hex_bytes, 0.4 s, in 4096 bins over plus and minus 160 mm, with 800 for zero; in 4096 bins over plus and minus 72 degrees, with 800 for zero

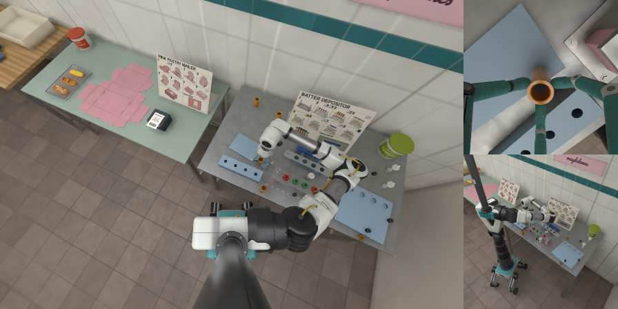R 168 1018 361, 0 100 0, -16 0 -99, 30, tips 0 -22 198, 19 11 199, -18 10 198. Base. Head 0 69. Camera 1095, 0 93 36, 100 0 0

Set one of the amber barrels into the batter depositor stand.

9D28035E17F9801800E93800800800800800800800800800800800800800800
